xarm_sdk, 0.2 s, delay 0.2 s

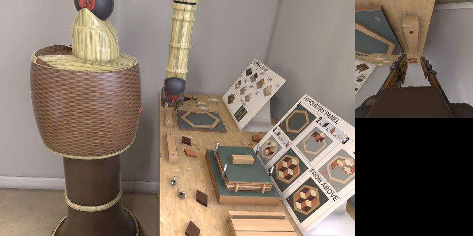R 315 192 81, -5 78 -62, -100 -7 0, 40. Base. Camera 326 -933 556, 3 90 -43, 99 2 10
arm.set_servo_cartesian([314.6, 191.7, 81.0, -179.8, 51.4, -85.8])
arm.set_gripper_position(260)
base.move(0.0, 0.0, 0.0)

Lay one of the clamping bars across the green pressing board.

arm.set_servo_cartesian([312.9, 195.9, 66.4, -180.0, 51.4, -85.8])
base.move(0.0, 0.1, 0.0)
